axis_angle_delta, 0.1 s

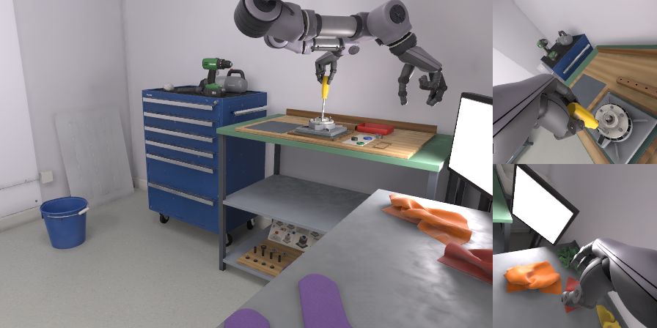R 381 -400 1121, 0 0 -100, 98 -18 0, 53, tips 15 13 124, 24 81 125, 5 81 126, -11 40 66, -27 38 59. L 415 379 1105, -4 2 -100, 46 -89 -4, 18, tips 15 -28 124, 22 -63 126, 5 -59 125, -12 -43 56, -28 -40 51. Base. Camera -215 -1330 1243, 15 95 -29, 99 -15 1

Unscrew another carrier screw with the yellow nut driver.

right position: -0.2 -0.1 0.0; rotation: 0.15 0.98 0.12 0.1; gripper: 5.3; thumb: 0.1 -0.1 0.0; index: 0.0 0.0 0.0; middle: 0.0 0.0 0.0; ring: 0.0 0.0 0.0; little: 0.0 0.0 0.0
left position: -0.3 -0.1 -0.4; rotation: -0.04 0.42 0.91 2.4; gripper: 0.4; thumb: 0.6 -3.7 -1.6; index: -0.2 2.7 -1.2; middle: 0.0 1.1 -0.5; ring: 0.0 0.0 0.0; little: 0.0 0.0 0.0
base: 0.0 0.0 0.0
